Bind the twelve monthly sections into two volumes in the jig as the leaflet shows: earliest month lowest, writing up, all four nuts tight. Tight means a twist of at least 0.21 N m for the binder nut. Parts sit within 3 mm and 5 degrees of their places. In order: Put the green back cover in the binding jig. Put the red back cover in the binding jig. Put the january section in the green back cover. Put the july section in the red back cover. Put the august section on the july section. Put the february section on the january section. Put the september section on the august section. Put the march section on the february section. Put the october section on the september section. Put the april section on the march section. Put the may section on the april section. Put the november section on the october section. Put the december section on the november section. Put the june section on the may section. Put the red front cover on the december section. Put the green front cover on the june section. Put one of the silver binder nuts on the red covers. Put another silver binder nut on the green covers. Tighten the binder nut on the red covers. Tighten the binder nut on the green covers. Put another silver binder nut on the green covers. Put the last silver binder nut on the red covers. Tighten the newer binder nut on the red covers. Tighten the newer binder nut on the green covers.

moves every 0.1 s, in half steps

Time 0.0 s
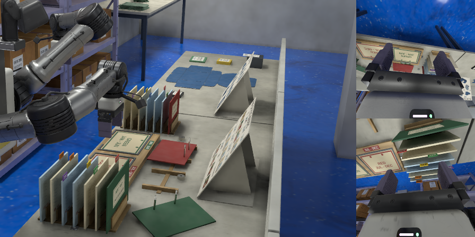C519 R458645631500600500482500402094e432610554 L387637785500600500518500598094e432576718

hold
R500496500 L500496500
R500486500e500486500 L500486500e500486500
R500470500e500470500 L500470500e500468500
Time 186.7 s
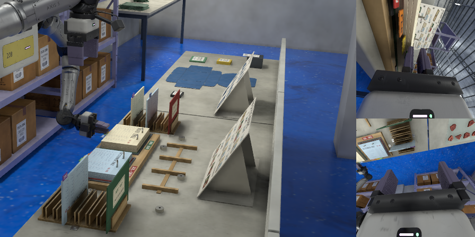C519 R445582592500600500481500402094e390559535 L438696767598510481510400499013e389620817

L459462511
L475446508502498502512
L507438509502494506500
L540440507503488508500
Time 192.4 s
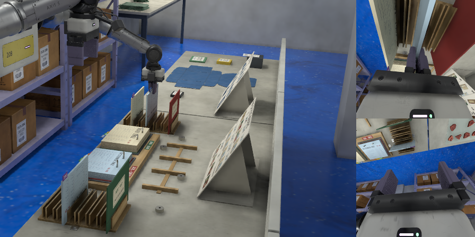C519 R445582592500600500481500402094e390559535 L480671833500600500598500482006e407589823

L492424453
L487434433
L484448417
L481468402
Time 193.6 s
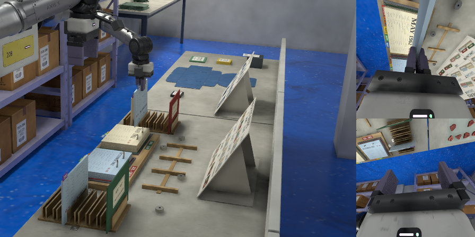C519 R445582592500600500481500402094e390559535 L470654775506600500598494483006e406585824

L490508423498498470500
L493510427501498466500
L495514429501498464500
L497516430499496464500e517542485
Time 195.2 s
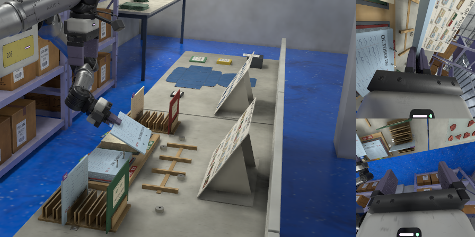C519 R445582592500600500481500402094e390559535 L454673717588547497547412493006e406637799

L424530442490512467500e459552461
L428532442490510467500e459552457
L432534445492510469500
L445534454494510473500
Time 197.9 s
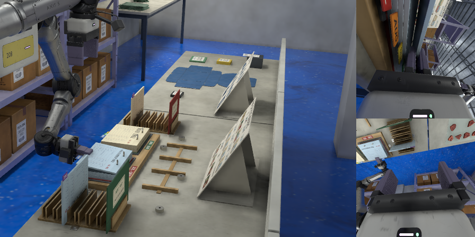C519 R445582592500600500481500402094e390559535 L432696700598510482509400498006e393655781

hold
hold
L500500500500500500510
L500500500500500500507
hold
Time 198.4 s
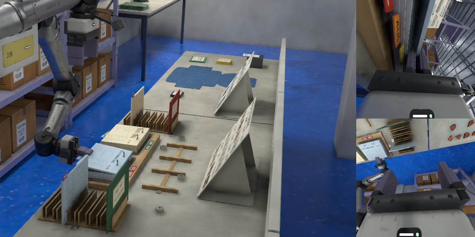C519 R445582592500600500481500402094e390559535 L432696700598510482510400498006e393655781

hold
hold
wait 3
L494500502
L488500503
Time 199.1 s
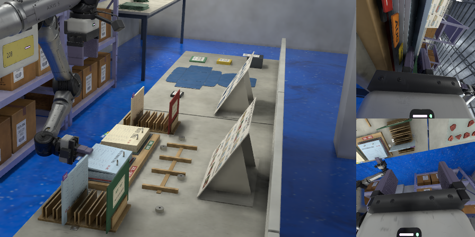C519 R445582592500600500481500402094e390559535 L432696700598509482509400498012e393655781

L473500506
L461498507
L451490508
L449478510
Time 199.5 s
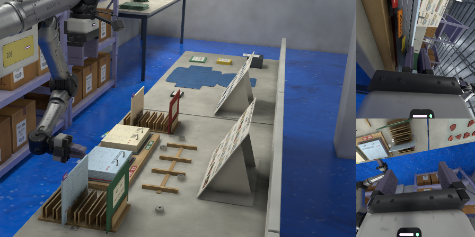C519 R445582592500600500481500402094e390559535 L425695701598510482510400498013e389655782

L459460509500502502500
L474446502500504504512
L502442494501506508500e516482523
L529448486501512512500e535480521
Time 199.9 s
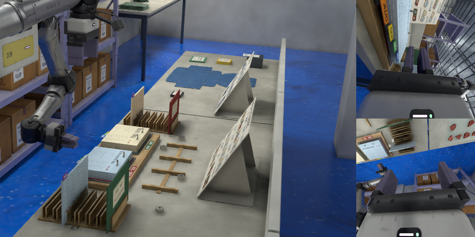C519 R445582592500600500481500402094e390559535 L419685702597514479513401497016e388652787

L554460478501518518500e549476522
L564474473500522526500e559472518
L568482471500524528500e565468515
L571486469500524530500e567464513
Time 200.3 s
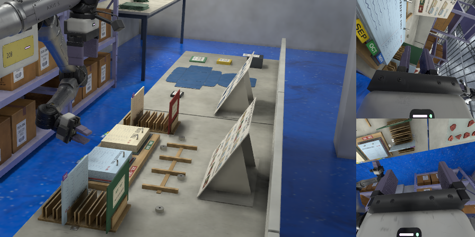C519 R445582592500600500481500402094e390559535 L432679696589530465529405494025e400646792

L571486469498524530500e569462511
L569484469496524530500e572458507
L564484471496522532500
L557484468498518532500
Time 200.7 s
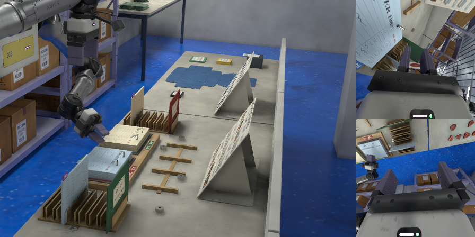C519 R445582592500600500481500402094e390559535 L447675690573547450549413490025e414638793

L543482461500514532500
L530480454504510532500
L512476445507506535500
L501474440511502535500
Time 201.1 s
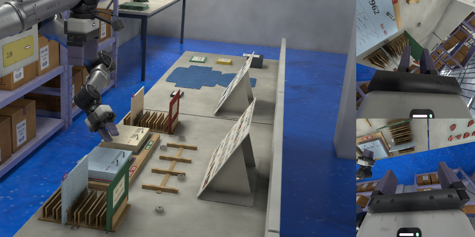C519 R445582592500600500481500402094e390559535 L454671680556563446567427484025e428633787

L493474435513500535500e570490425
L491474435515500537500e568488417
L491472435515502537500
L489472435517502535500
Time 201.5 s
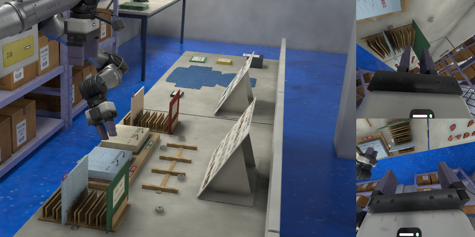C519 R445582592500600500481500402094e390559535 L453666668539579452582447479025e442631770

L487474433518500533500
L481476428520498532500
L470480425524494528500
L460486421526490522500
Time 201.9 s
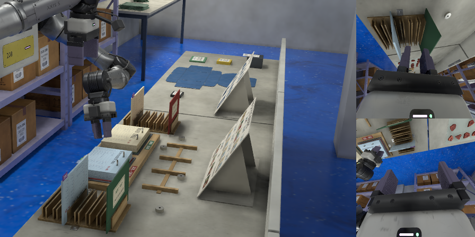C519 R445582592500600500481500402094e390559535 L448660652517593467593474474025e451630747

L452492416529488518500
L446496416531488516500
L446502420531488514500
L451510426527488514500
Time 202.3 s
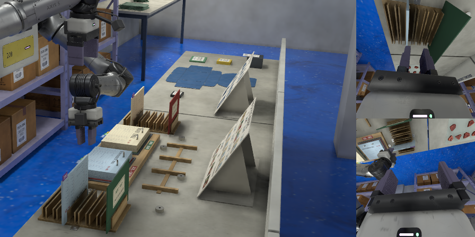C519 R445582591500600500481500402094e390559535 L438659634506599489597492479025e450629718

L464528445519492511500
L477544464514496507500
L487558483
L494564494502498500500
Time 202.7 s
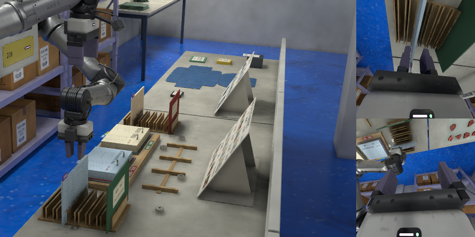C519 R445582591500600500481500402094e390559535 L432668624500600500598500482025e444631705

L500560500
L502548500
L500534500
L500520502
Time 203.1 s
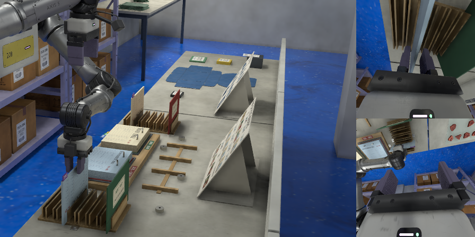C519 R445582592500600500481500402094e390559535 L432678624500600500599500483025e442634705

L500510502
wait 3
L500500500500500500475
hold
hold
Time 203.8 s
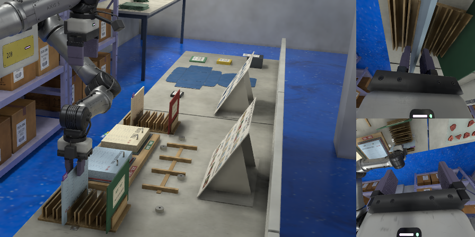C519 R445582592500600500481500402094e390559535 L432680625500600500599500483025e441635706

hold
hold
hold
hold
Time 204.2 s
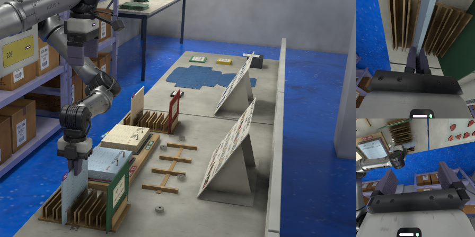C519 R445582592500600500481500402094e390559535 L432680625500600500598500483006e441635706

hold
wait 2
L500490500
L500476500
L502456506
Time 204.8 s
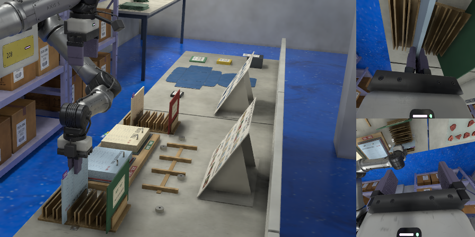C519 R445582592500600500481500402094e390559535 L432678625500600500598500483006e442634706

L503440514
L508426531e530474522
L510424547e545460538
L515434567498500500500e562442559
